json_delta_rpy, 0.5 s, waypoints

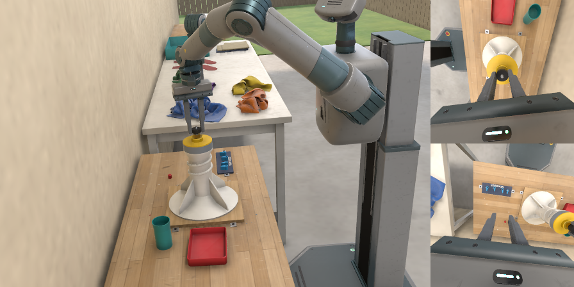R 553 -247 364, 0 0 -100, 0 100 0, 36. L 575 35 308, 0 0 -100, 98 21 0, 33. Base. Camera 495 1434 869, 1 -91 -41, -100 2 -8

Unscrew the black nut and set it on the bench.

{"right": {"position": {"x": -0.4, "y": -0.6, "z": -0.2}}, "left": {"position": {"x": -0.2, "y": 0.4, "z": 3.2}, "rotation": {"roll": 0.1, "pitch": 0.0, "yaw": 22.2}, "grip": 0.18}, "base": {"forward": 0.0, "left": -0.1, "turn_left": 0.0}}
